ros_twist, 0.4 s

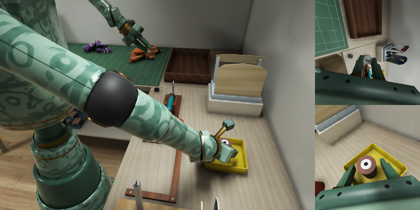R 619 -206 46, 63 47 -62, 59 -81 0, 70. L 428 323 205, 69 -20 -70, 53 -51 67, 23. Base. Camera 333 -662 580, 11 80 -58, 99 -15 -2

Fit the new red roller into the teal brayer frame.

right_twist: {linear: {x: -0.068, y: -0.022, z: 0.102}, angular: {x: 0.00, y: 0.00, z: 0.04}}
right_gripper: {position: 0.070}
left_twist: {linear: {x: 0.000, y: 0.000, z: 0.000}, angular: {x: 0.00, y: 0.00, z: 0.00}}
left_gripper: {position: 0.018}
cmd_vel: {linear: {x: 0.000, y: 0.000}, angular: {z: 0.000}}
